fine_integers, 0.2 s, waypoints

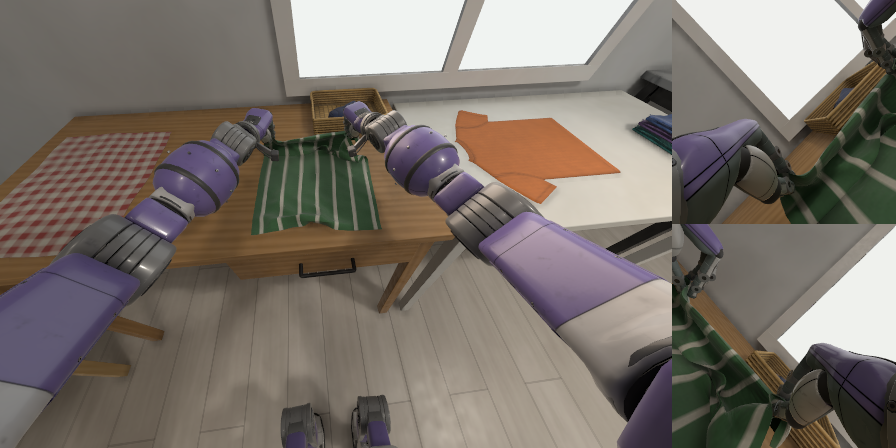R 801 -118 870, 56 1 -83, 78 34 53, 0, tips 18 38 124, 21 50 125, 7 48 124, -13 47 121. L 799 126 870, 56 0 -83, -80 24 -55, 0, tips 15 -39 124, 22 -51 126, 4 -49 125, -13 -47 121. Base. Head -6 54. Camera 172 -8 1260, 59 -6 -81, -10 -99 0
80127,-11783,86953,15044,21436,4755,0,1793,3827,12426,2114,4997,12548,702,4766,12403,-1276,4661,12119,79950,12598,86957,-16179,20663,-5011,0,1457,-3914,12430,2160,-5056,12572,437,-4881,12523,-1280,-4735,12117,0,0,0,-1048,9415

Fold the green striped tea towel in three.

80624,-11835,84453,15155,21153,4891,0,2012,7292,10568,1890,2888,11508,519,4037,11956,-1279,4668,12123,80447,12545,84457,-16184,20714,-4942,0,2025,-7506,10459,1858,-2706,11322,459,-3831,11948,-1278,-4810,12113,30,26,4,-1065,9418
